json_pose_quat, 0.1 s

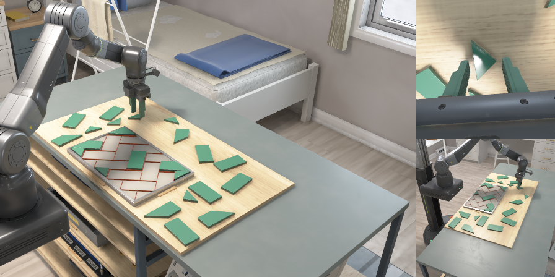R 670 237 42, 0 0 -100, 0 -100 0, 45. Base. Camera -312 -1179 970, 59 62 -52, 73 -68 3
{"arm": {"position": [0.670, 0.237, 0.042], "rotation": [0.002, 1.000, -0.001, -0.002], "gripper": 0.045}, "base": [0.000, 0.000, 0.000]}

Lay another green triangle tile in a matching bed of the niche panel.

{"arm": {"position": [0.670, 0.237, 0.033]}}
